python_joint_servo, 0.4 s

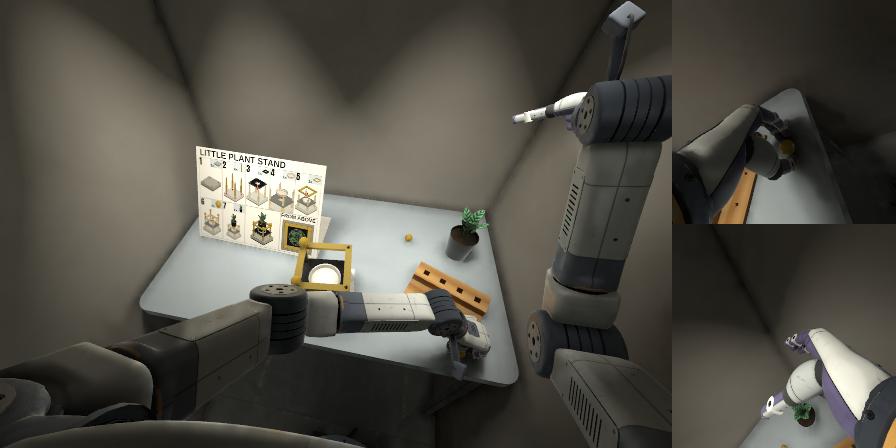R joints 46 13 -6 109 -5 -95 84, 678 -271 1321, 74 34 -57, 42 -91 0, 96, tips 15 -12 123, 21 106 124, 4 106 125, -13 107 122, -28 104 102. L joints 43 -10 -86 60 50 -41 -10, 404 -249 839, 0 0 -100, -17 98 0, 31, tips 15 -24 124, 24 -70 125, 6 -70 125, -10 -40 66, -21 -39 60. Torso joints 860. Base. Camera 127 15 1569, 65 13 -75, 19 -98 0
right.servo_j([0.811, 0.219, -0.106, 1.900, -0.090, -1.652, 1.471])
right.gripper.move(0.096)
right.move_thumb(0.015, -0.012, 0.123)
right.move_index(0.021, 0.106, 0.124)
right.move_middle(0.004, 0.106, 0.125)
right.move_ring(-0.013, 0.107, 0.122)
right.move_little(-0.028, 0.104, 0.102)
left.servo_j([0.752, -0.169, -1.505, 1.043, 0.866, -0.714, -0.176])
left.gripper.move(0.031)
left.move_thumb(0.015, -0.024, 0.124)
left.move_index(0.024, -0.070, 0.125)
left.move_middle(0.006, -0.070, 0.125)
left.move_ring(-0.010, -0.040, 0.066)
left.move_little(-0.021, -0.039, 0.060)
torso.move(0.860)
base.move(0.000, 0.000, 0.000)

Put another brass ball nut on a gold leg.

left.gripper.move(0.019)
left.move_thumb(0.015, -0.029, 0.124)
left.move_index(0.024, -0.062, 0.125)
left.move_middle(0.006, -0.062, 0.125)
